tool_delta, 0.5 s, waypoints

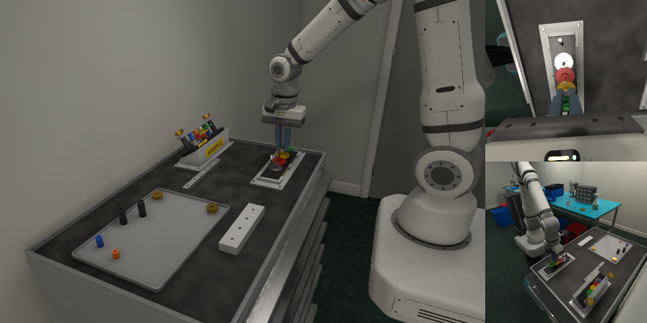R 105 393 857, 0 100 0, -91 0 42, 11. Base. Camera 457, -1 46 89, 100 2 0

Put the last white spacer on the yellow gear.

R500500500500500500512 B500500500
